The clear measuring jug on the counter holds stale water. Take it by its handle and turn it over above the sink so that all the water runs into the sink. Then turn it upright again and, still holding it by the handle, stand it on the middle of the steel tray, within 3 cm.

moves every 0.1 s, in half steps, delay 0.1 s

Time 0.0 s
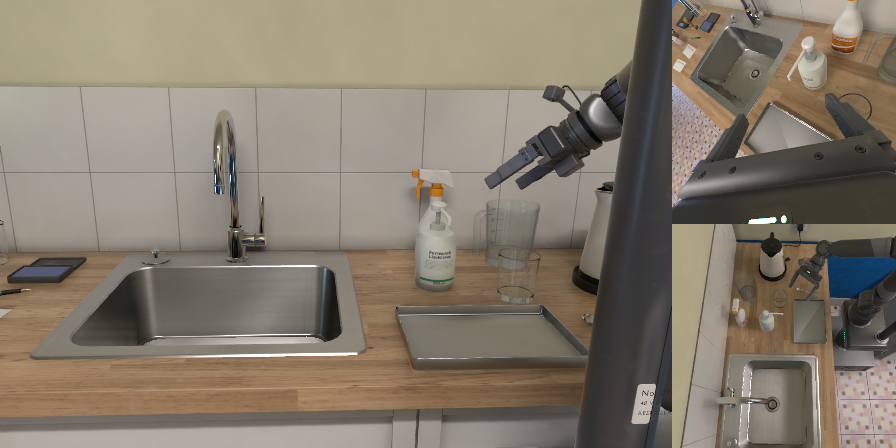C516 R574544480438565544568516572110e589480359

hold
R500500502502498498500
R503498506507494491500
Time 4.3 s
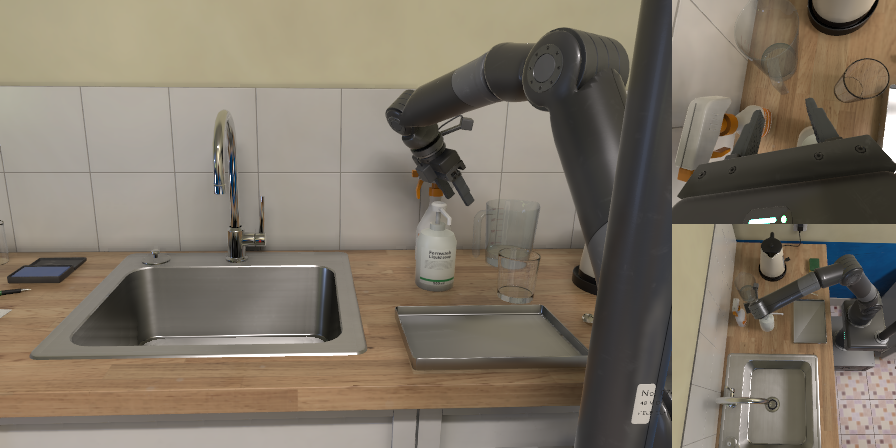C516 R569565537555580524539500408060e578498432

R500500500500500500500
hold
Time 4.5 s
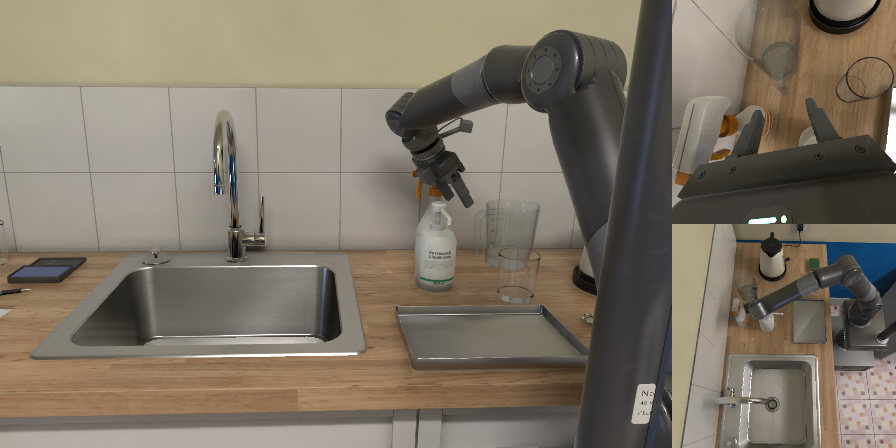C516 R569566537555580524539500408060e578499433

hold
R504506499
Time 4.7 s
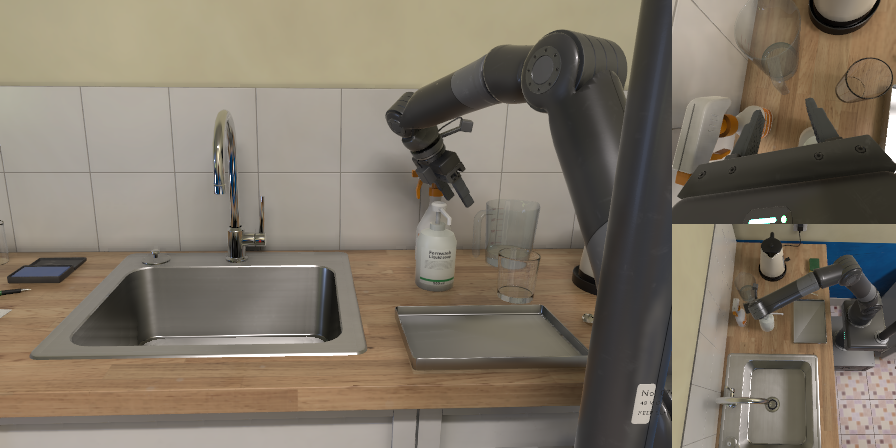C516 R569566537555580524539500408060e578499433

R508514501
R519526506
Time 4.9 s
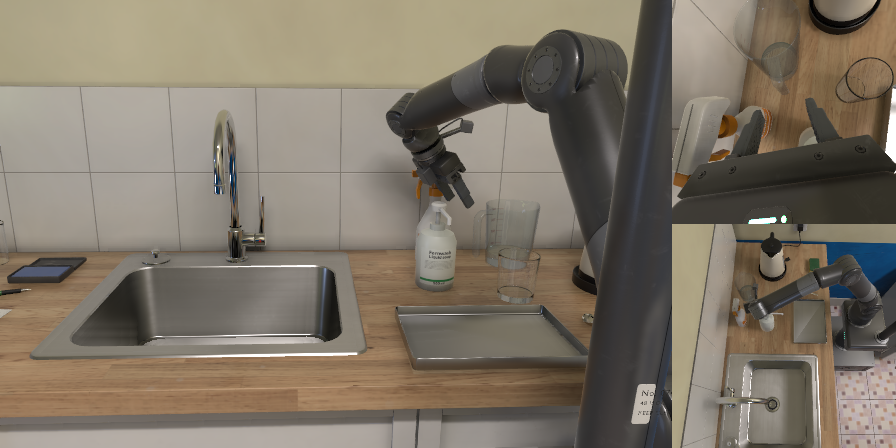C516 R570567537555580524539500408060e578499433

R529540508
R540554511
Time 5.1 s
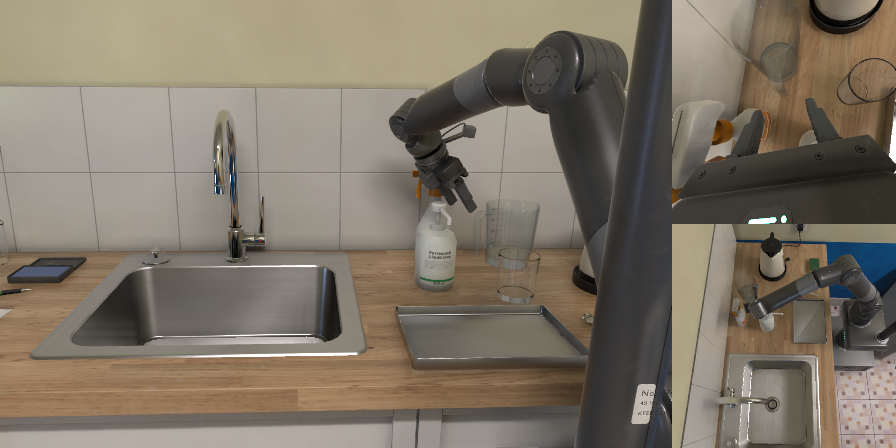C516 R573571538555580524539500408060e579499434

R542558513500502500497
R540558517
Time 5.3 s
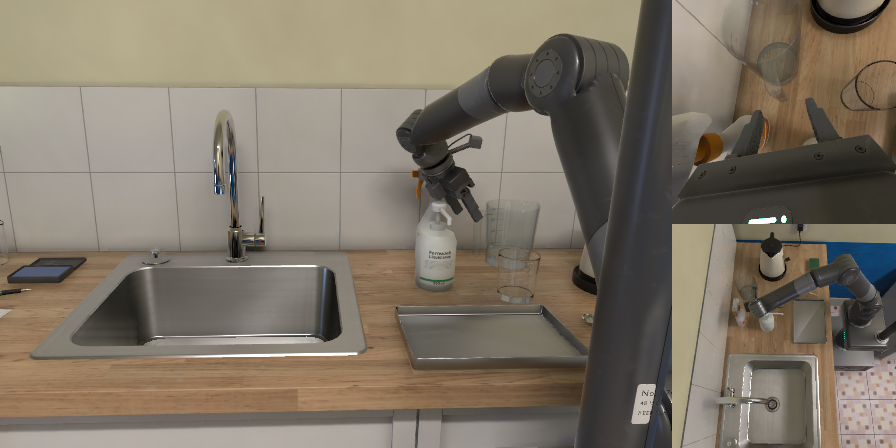C516 R576576539555580524539500408060e579500434

R536556518
R535550518500500500488
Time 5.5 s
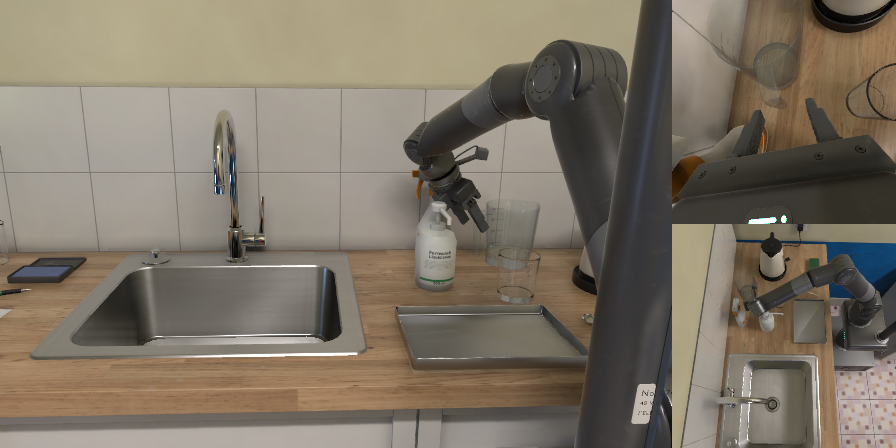C516 R580582541556580523538500408060e580501437

R529544521500500500487
R520536518
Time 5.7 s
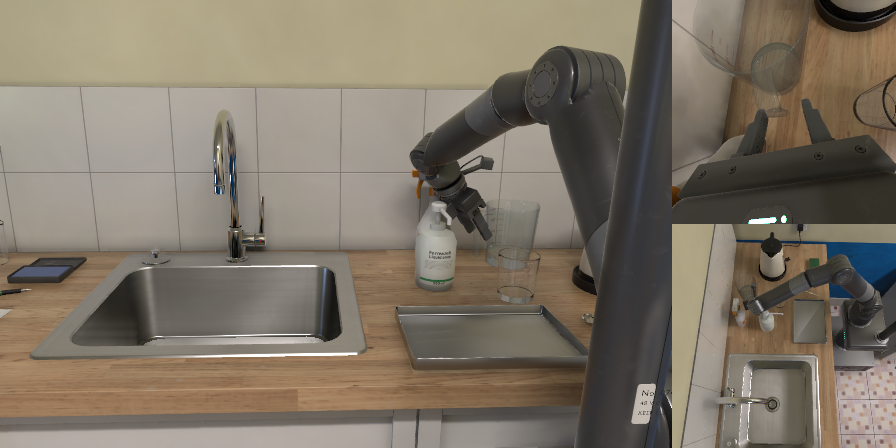C516 R585588543556580523538500408046e582504441

R514526514
R509514509
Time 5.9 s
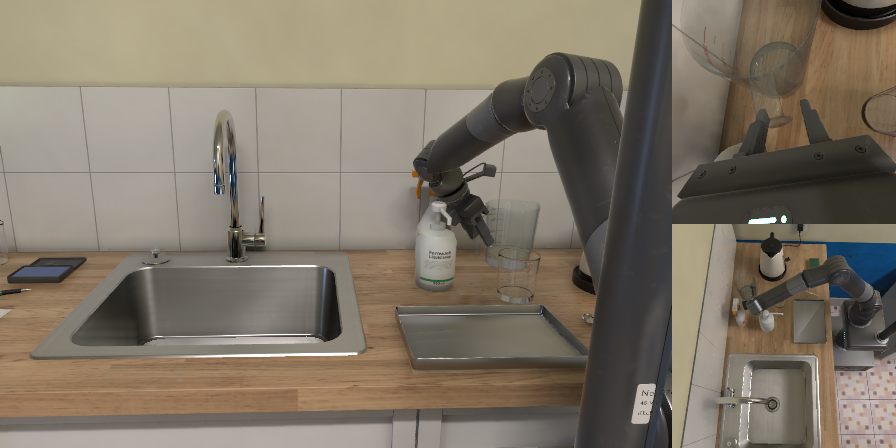C516 R586591545556580523538500408046e582506442

hold
hold
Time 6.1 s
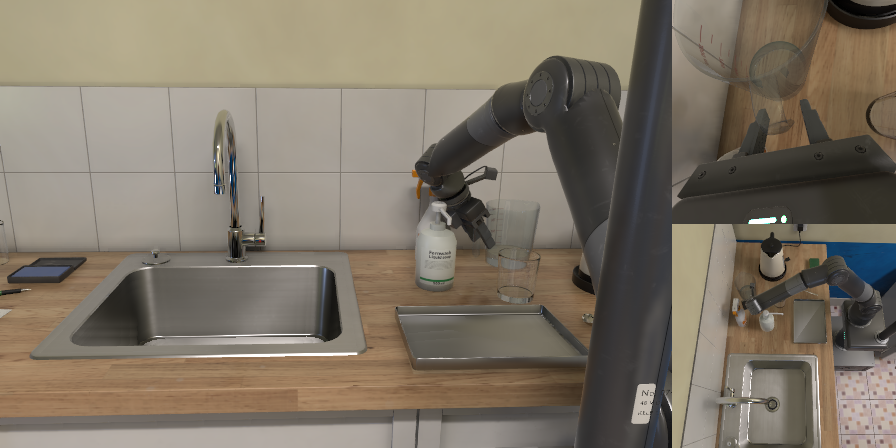C516 R587592545556580523538500408046e582506443

R498498500500500500460
R500500500500500500460
R500500500500500500460
hold
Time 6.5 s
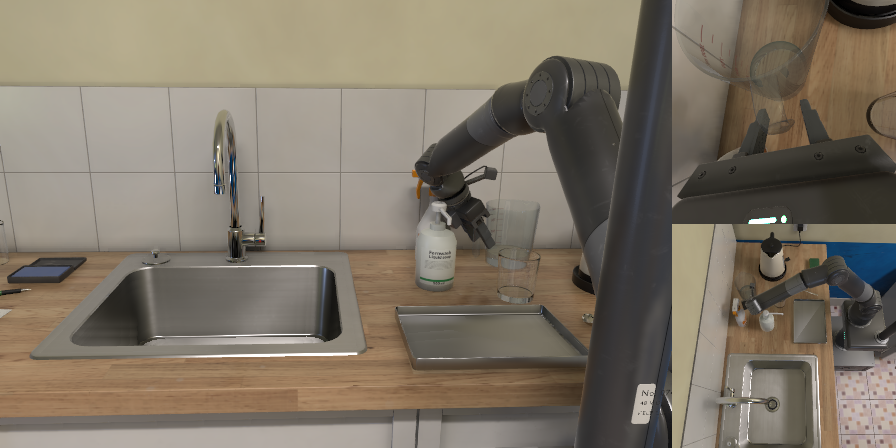C516 R587592545556580523538500408046e582506443

hold
R500500500500500500460
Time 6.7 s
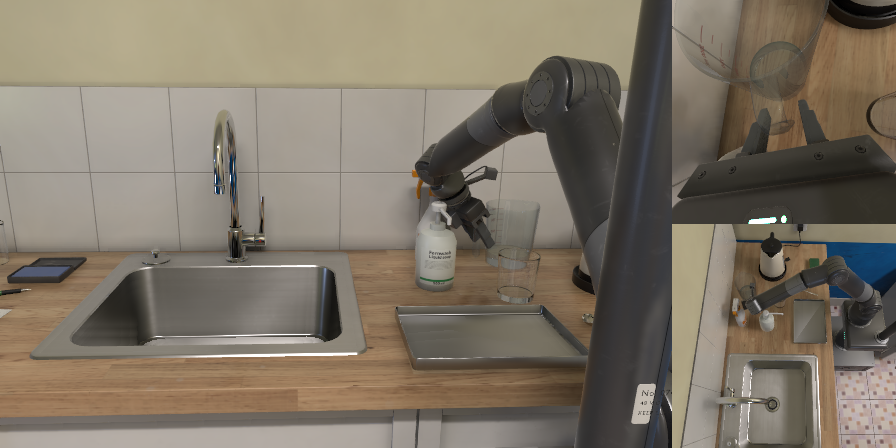C516 R587592545556580523538500408036e582506443

hold
hold
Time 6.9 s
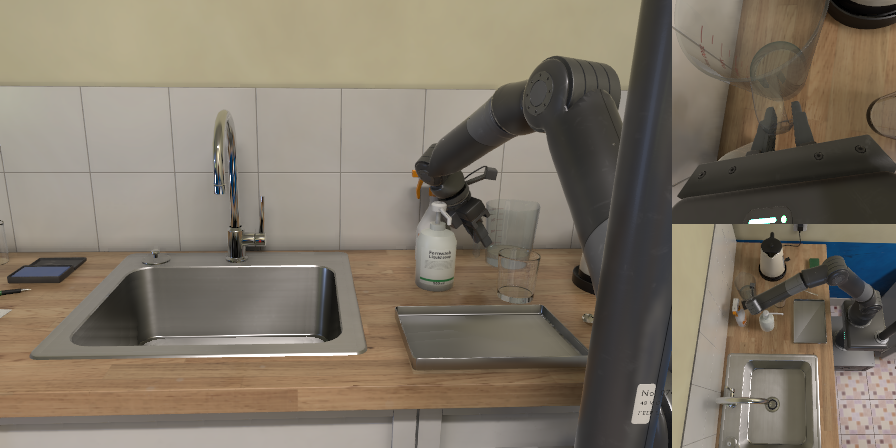C516 R587592545556580523538500408022e582506443

hold
hold
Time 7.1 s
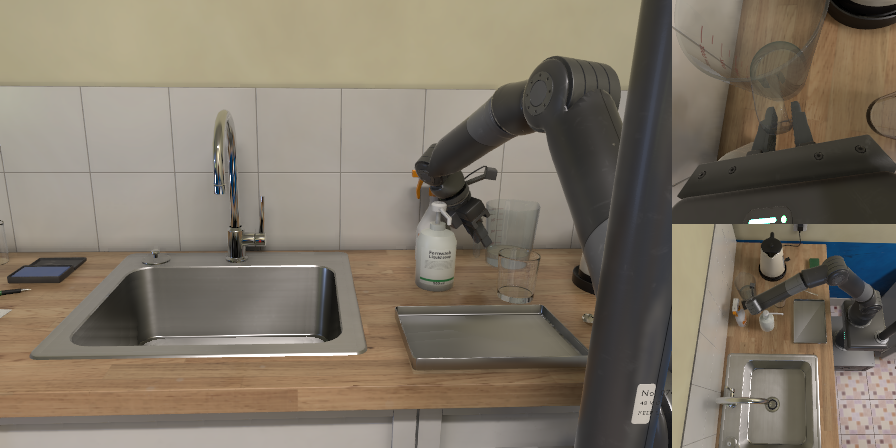C516 R587592545556580523538500408022e582506443

R500498500
R500492498
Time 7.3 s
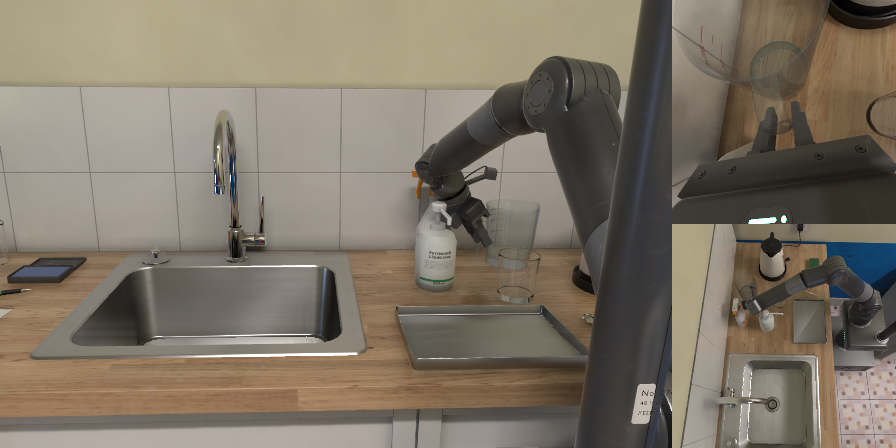C516 R587592545556580523538500408022e582506443

R501482494
R508470483
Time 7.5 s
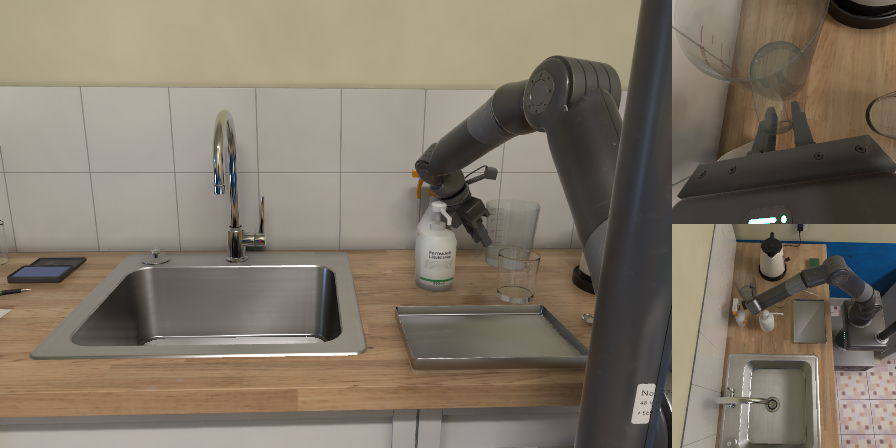C516 R587591545555580522538500408022e582506442

R513462472
R516460466
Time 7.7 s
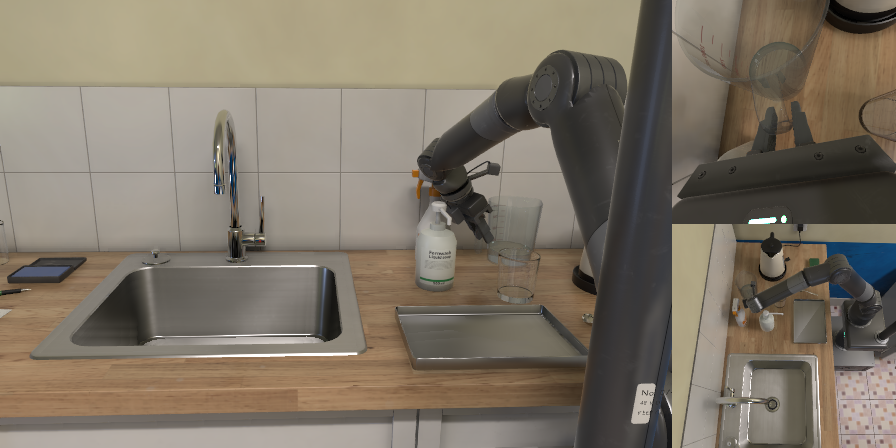C516 R588587542555580523538500408022e583503439

R514464466
R511474472
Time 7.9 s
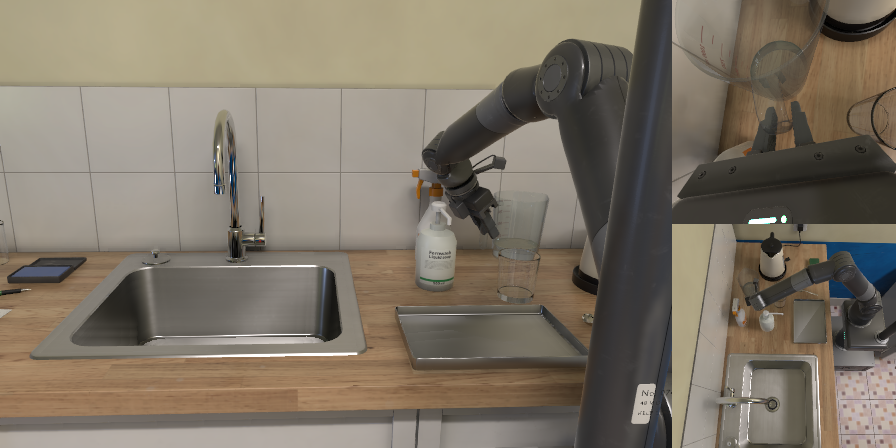C516 R589585539555580523538500408022e584501437

R506484483
R503492492
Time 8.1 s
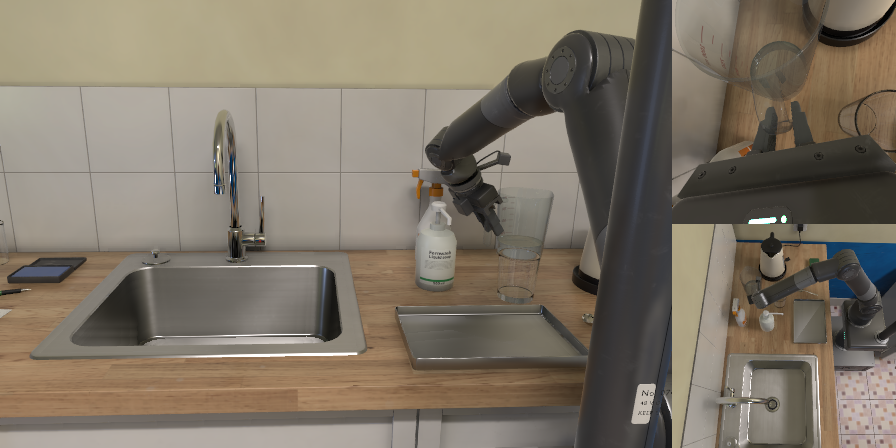C516 R590582536555580523538500408022e585498433

hold
R500498500501500496500
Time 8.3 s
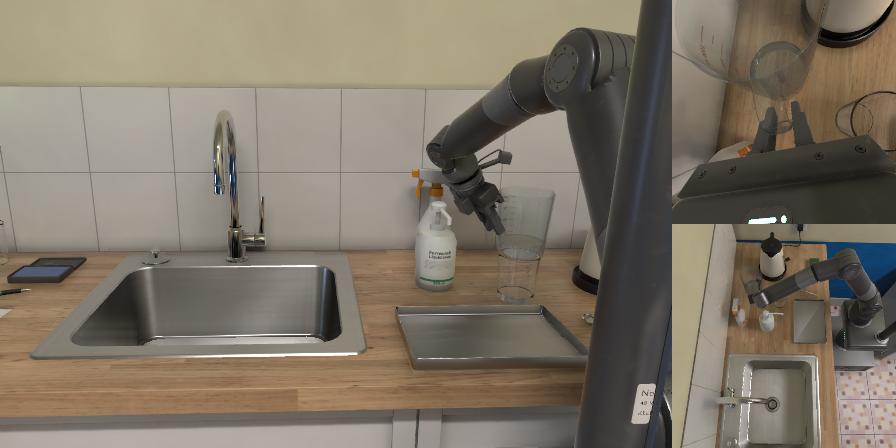C516 R590582536555580523538500408022e585498433

hold
hold
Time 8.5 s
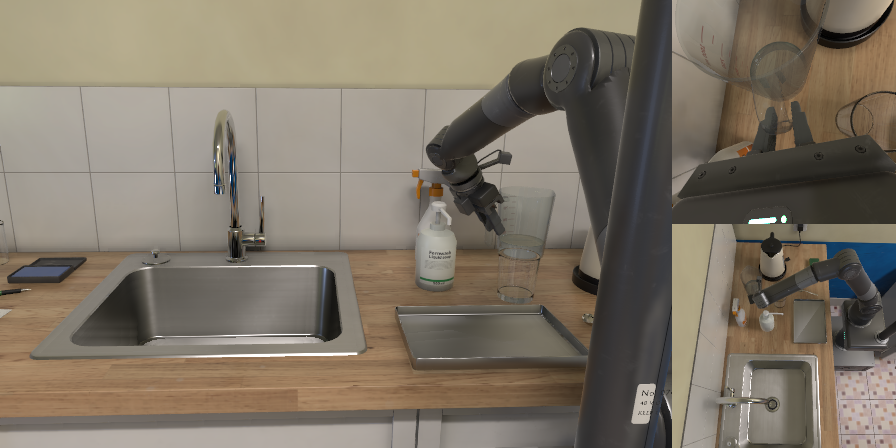C516 R590582536556580523538500408022e584498433

R498486498
R492472497
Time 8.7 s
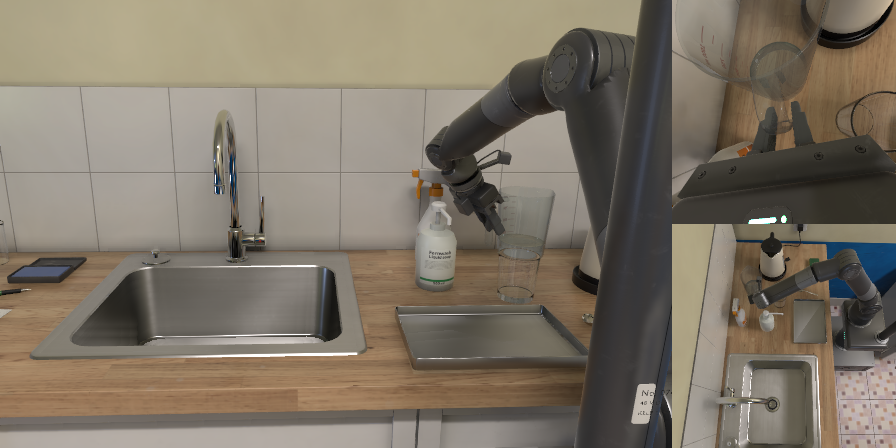C516 R590582536556580523538500408022e584498432

R483450494502498498500
R475432491
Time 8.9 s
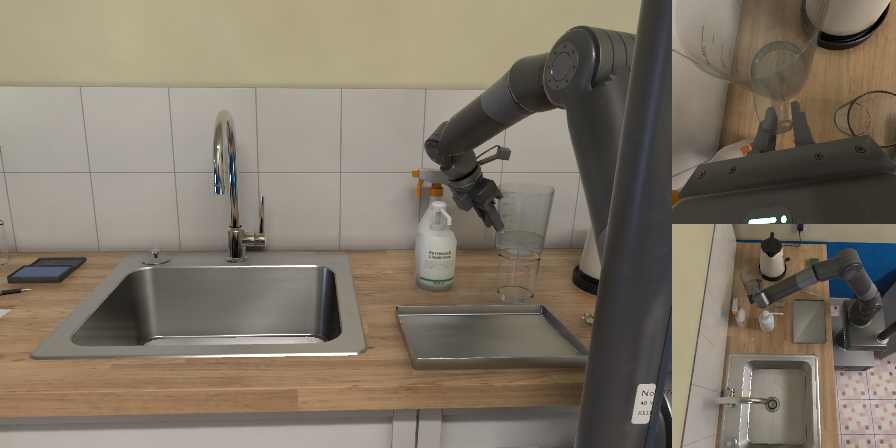C516 R589577535556580523538500408022e584497431

R462414485502494498500
R451408480502492498500
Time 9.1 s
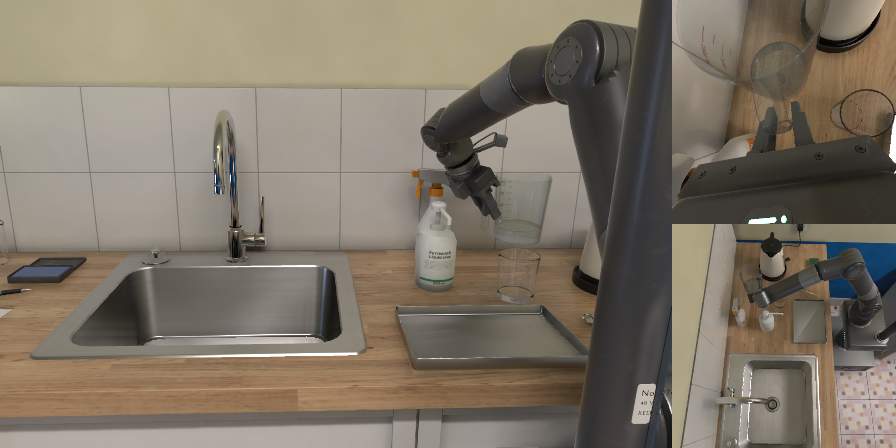C516 R585569534555580524540500408022e583495428

R444406473502490498500
R438414470500488498500
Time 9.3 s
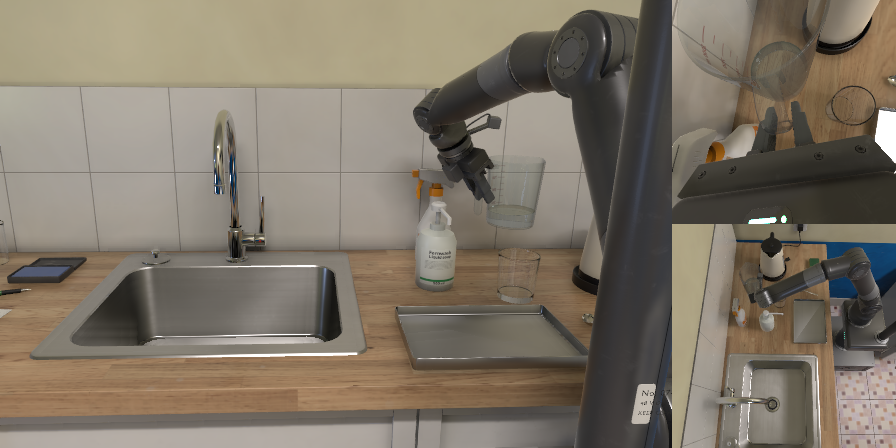C516 R579559531554580526543500410022e582492423

R431418466500484498500
R427426465502482498500
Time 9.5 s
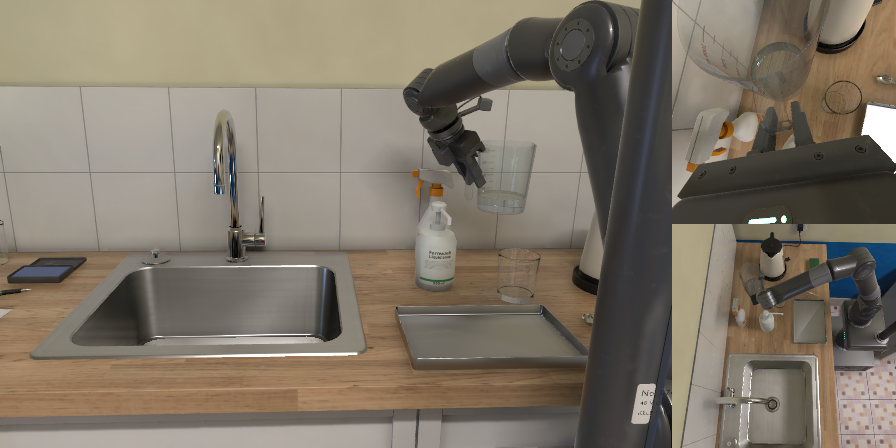C516 R574552529553580528546500411022e582491421

R421434462502480498500
R414442460502480498500
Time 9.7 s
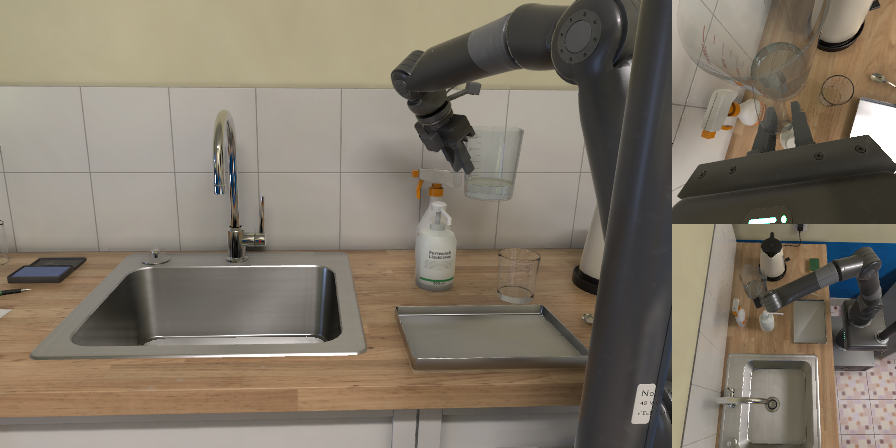C516 R564544524551580533554500416022e580489415

R408452457502478498500
R406466455500476498500
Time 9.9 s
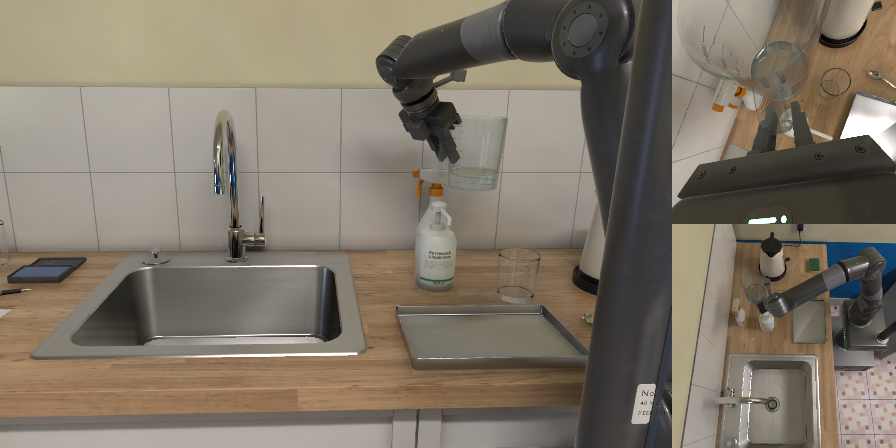C516 R554539519548580537561500421022e578488412

R403478454500476498500
R400490456502476500500
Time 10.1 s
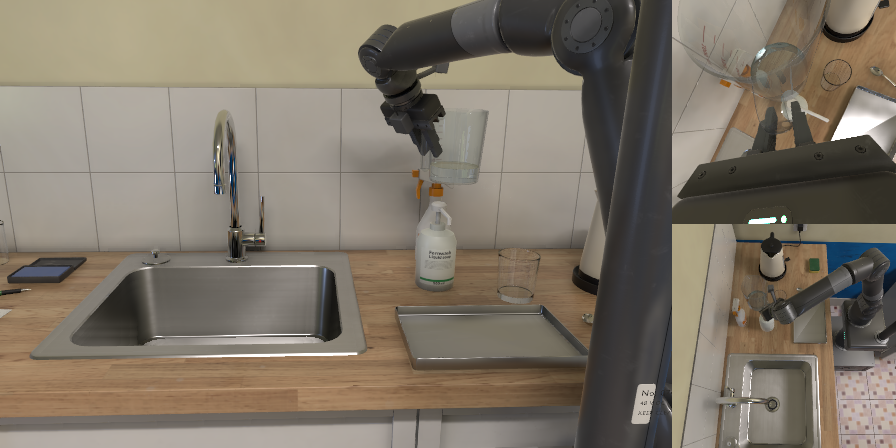C516 R546536516546580539566499425022e578487410

R398502456502476500500
R400510456502478498500
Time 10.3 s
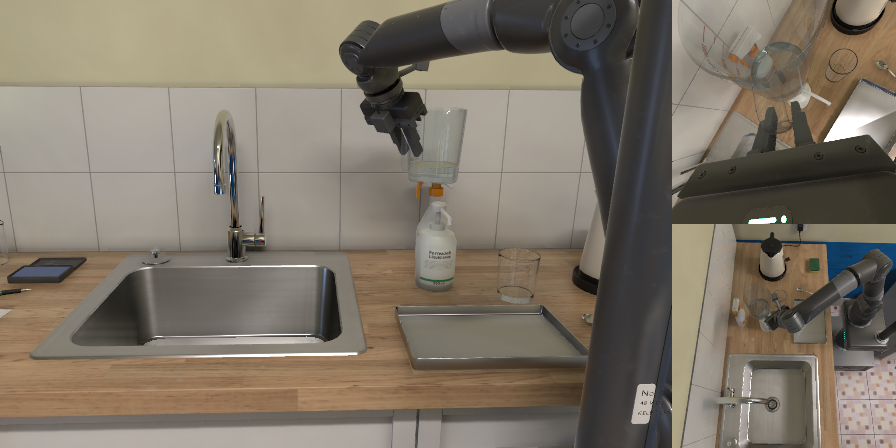C516 R535536511542580544572500431022e576487408

R402518456500480498500e484504502
R401524454500482500500
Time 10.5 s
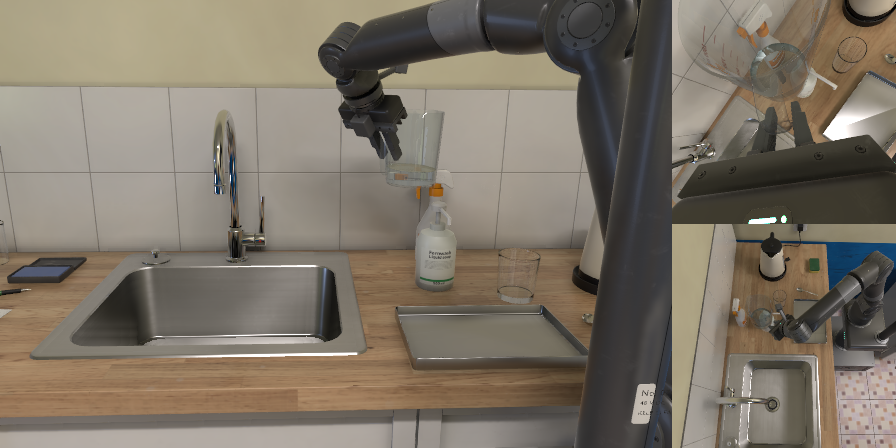C516 R525538507539579547578500437022e574487407

R403530454496484502500
R401532452491484505500
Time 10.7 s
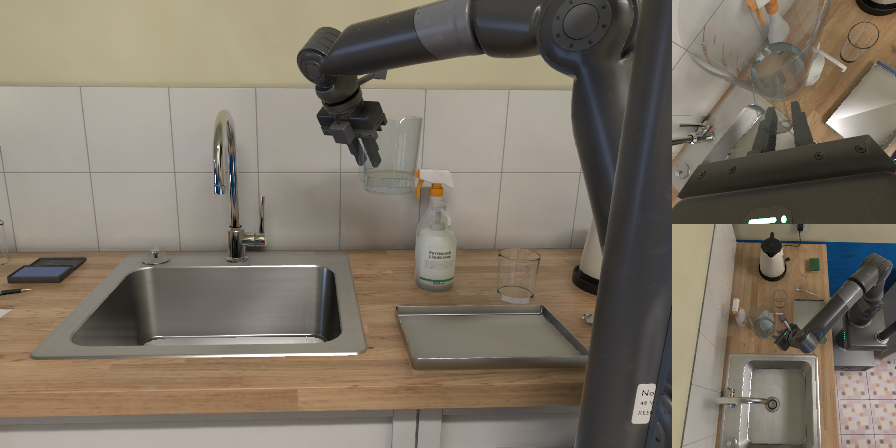C516 R512542500534581548582499443022e570488409

R403530452483486510500
R405528450478488515500
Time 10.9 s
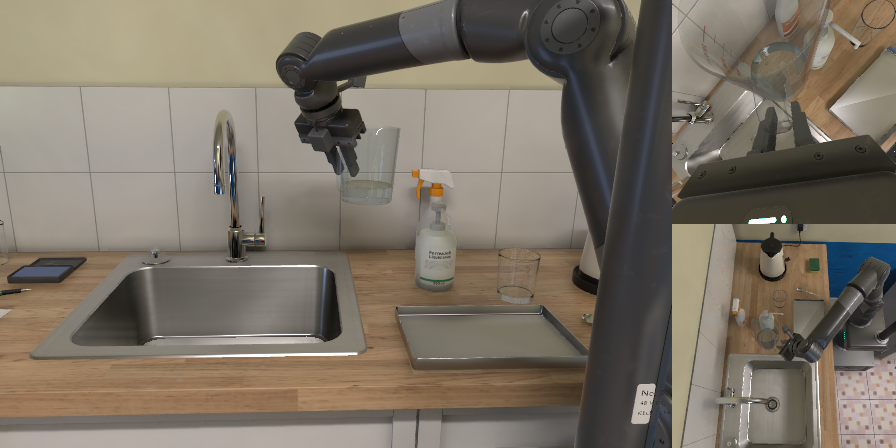C516 R501545495528585545585499448022e567489411

R414524454472490518500
R422522457470490518500
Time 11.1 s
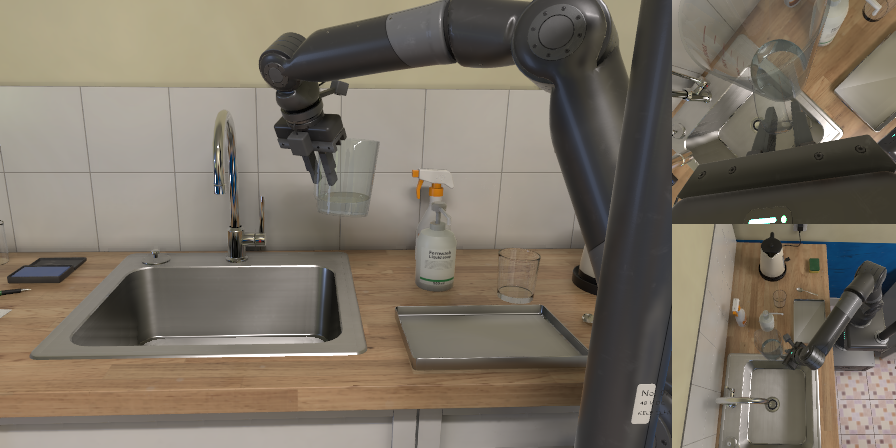C516 R492548490521591536587499451022e565491414

R429520461468492516500
R433518464468494516500
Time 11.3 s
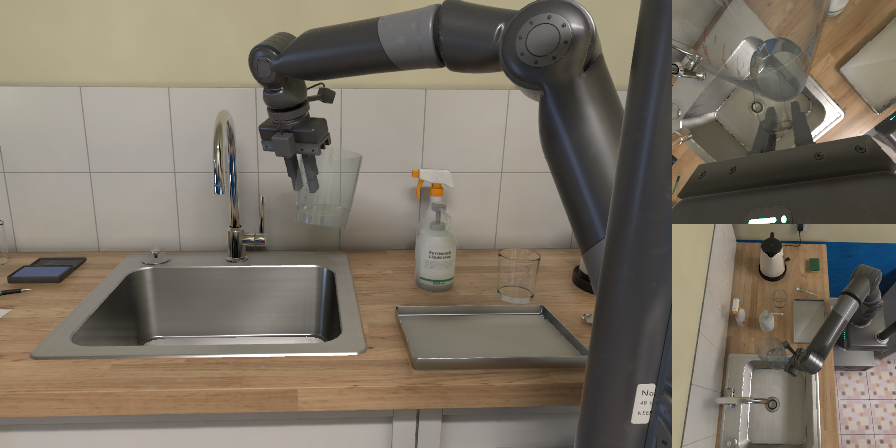C516 R484551486514596526589499454022e562494418

R435518468468494516500
R440516469468494516500
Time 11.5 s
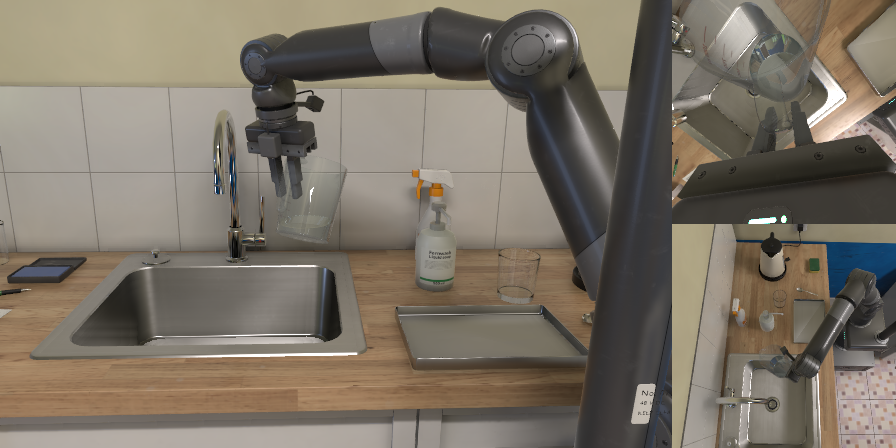C516 R477553482508599514590499456022e559497423

R444516471466496516500
R448516474466498516500
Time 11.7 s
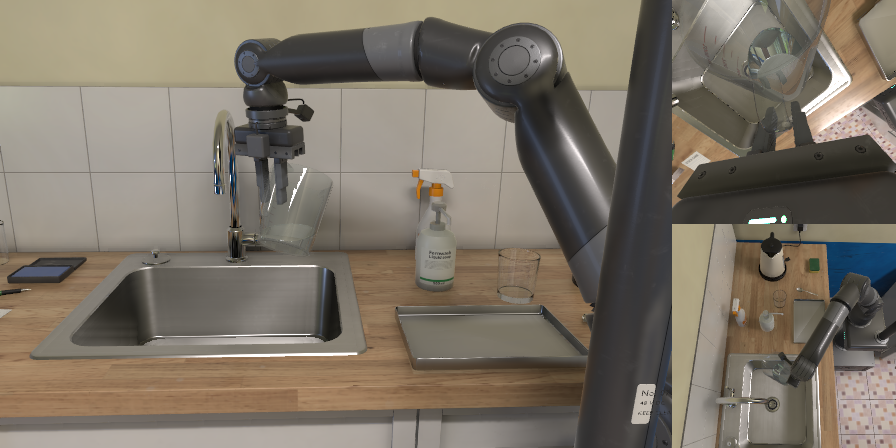C516 R472554480503600504591499458022e558499425

R455514477466498516500
R461510479468498516500
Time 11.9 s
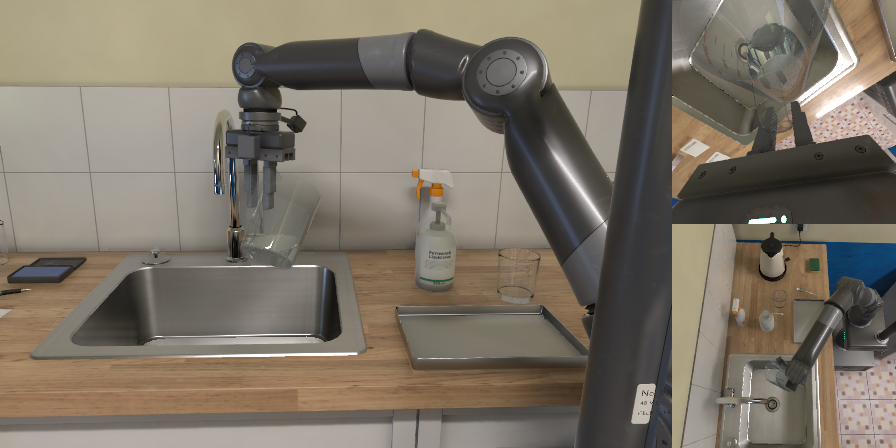C516 R467556477497600491591499458022e556503430

R468504484468500514500
R474502487466500514500
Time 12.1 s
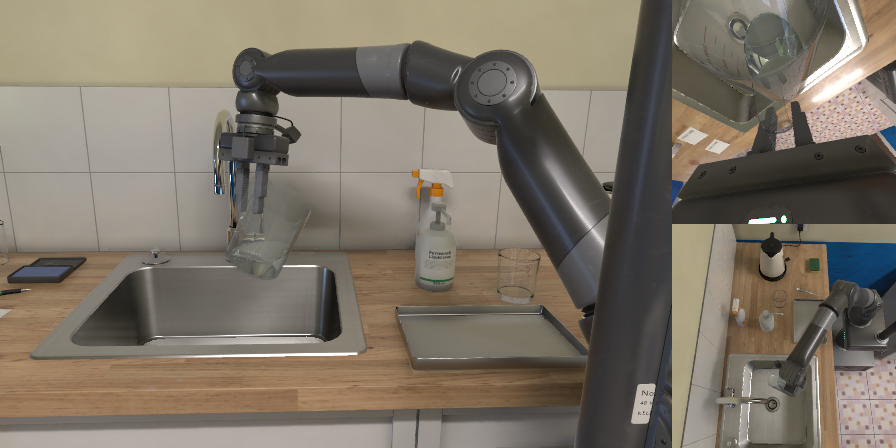C516 R463557474491597479591500459022e555506434

R481498492466502516500
R487494496466502516500
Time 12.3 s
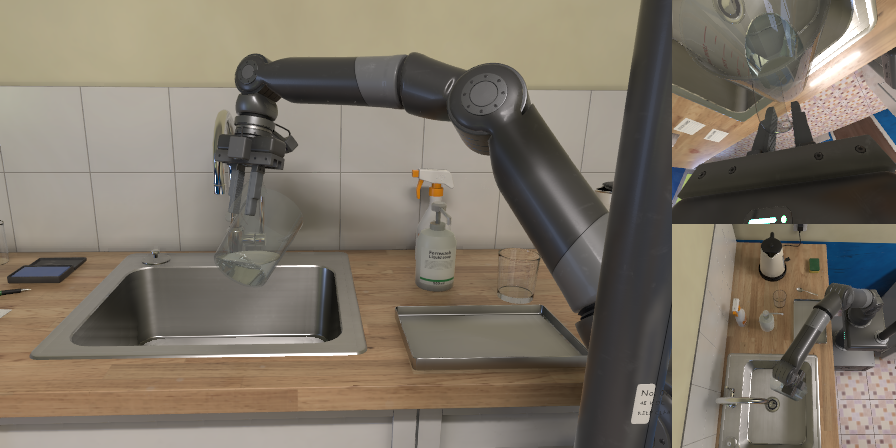C516 R460558473484592463591499459022e554512440

R492488499466502516500
R498488502466504514500
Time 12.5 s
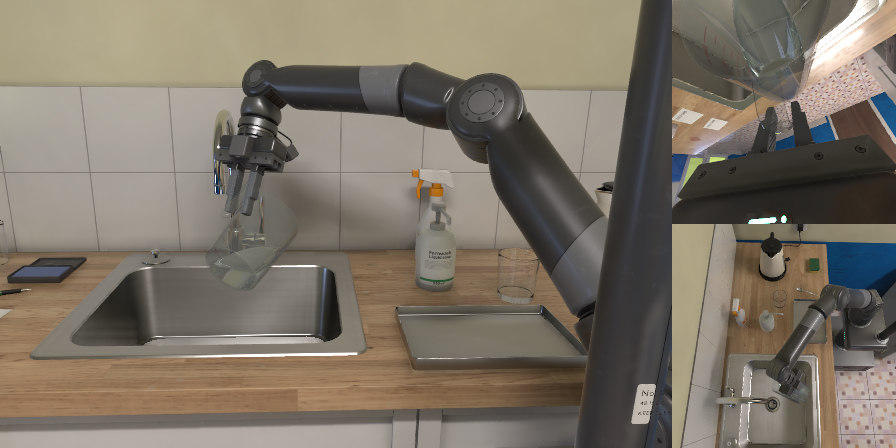C516 R459557473478585452591500458022e554516444

R502482504466504516500
R507480507466504516500
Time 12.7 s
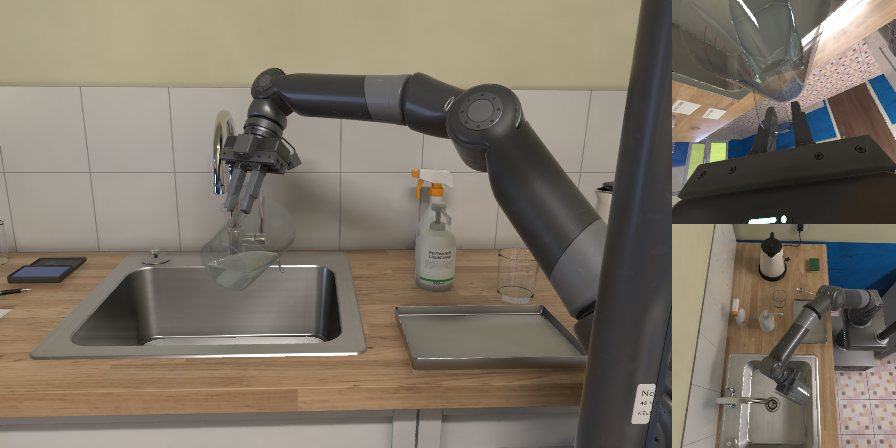C516 R459556473474579444590499457022e555518446

R511474509468506516500
R513470510468506516500
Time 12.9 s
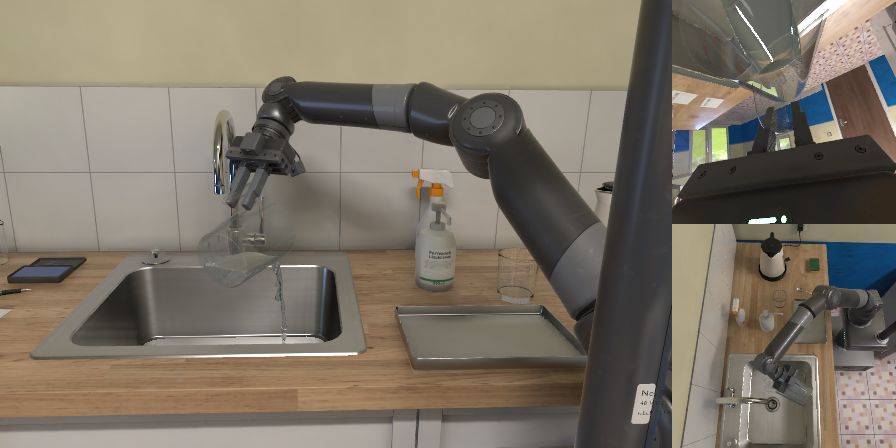C516 R459554473468569435590499456022e557521450

R518468514468508516500
R518466516466508518500
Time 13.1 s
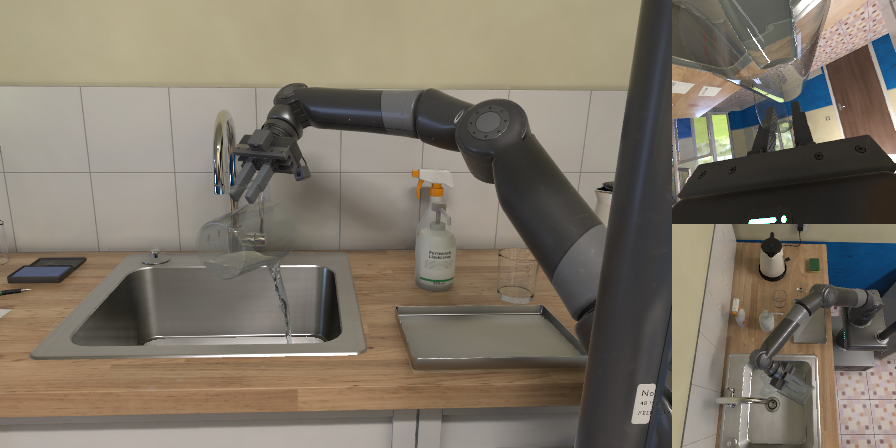C516 R461551475463559428589500454022e560523453

R520464518466508518500
R521464520468506518500
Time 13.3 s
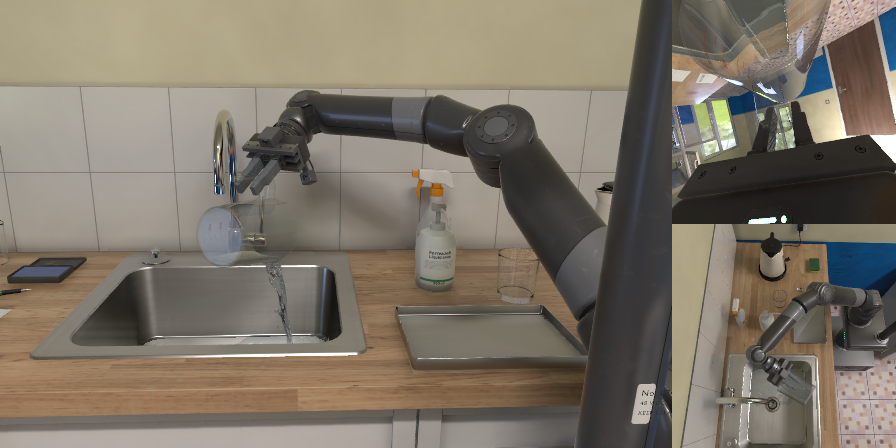C516 R463546477455544422587499450022e566526457

R521460520468508520500
R519456520468508520500
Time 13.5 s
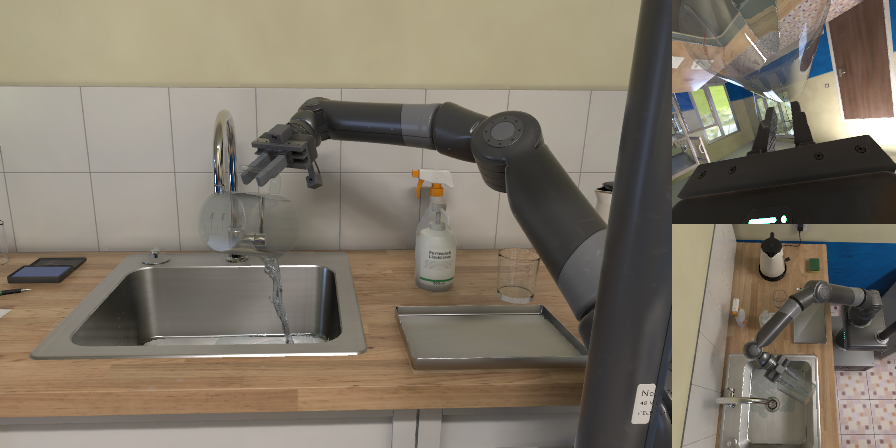C516 R465542479450531419585500448021e570529460

R521452522468508520500
R519450522468508520500
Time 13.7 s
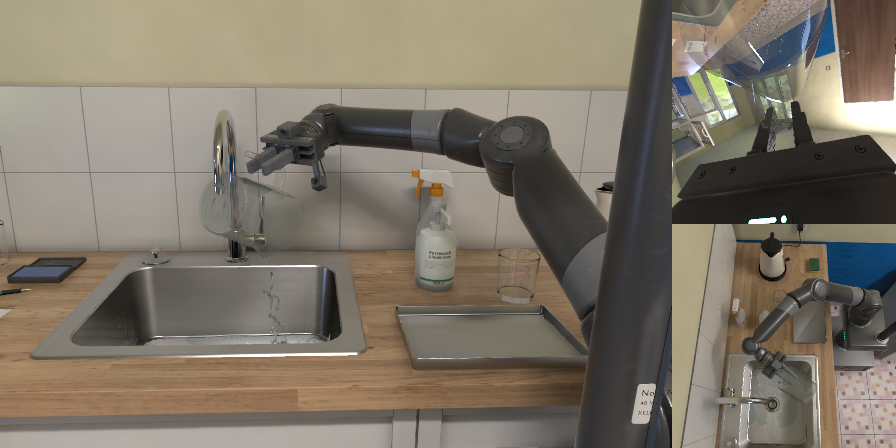C516 R467538481447522418584500446021e572530461

R519448524467508522500
R517448522467506522500
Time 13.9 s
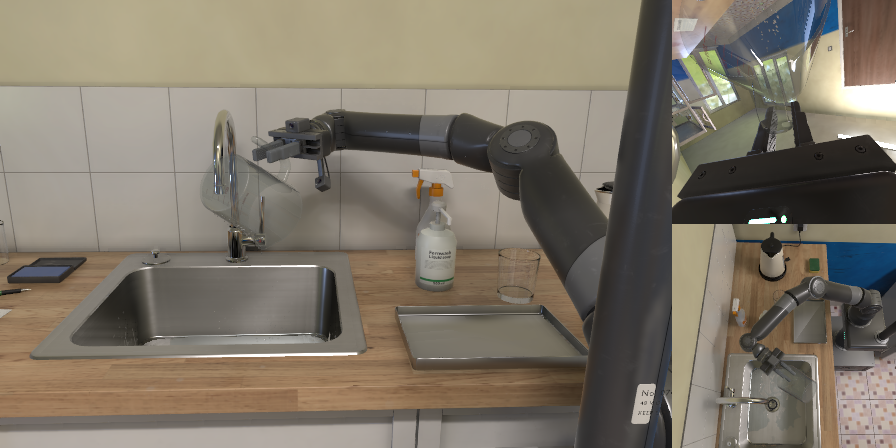C516 R469533483443508418582500443021e576532463

R517446522469506522500
R515446522469506522500
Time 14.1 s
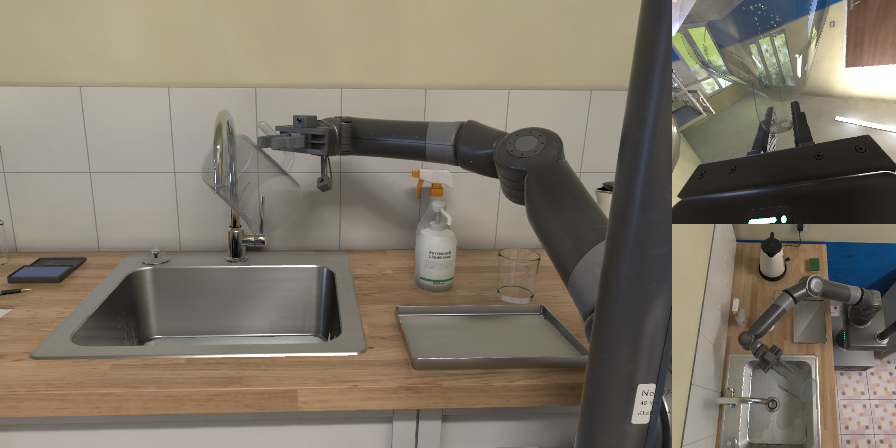C516 R471528485442493419581499442021e579534465

R515444522469506524500
R513444523469506524500
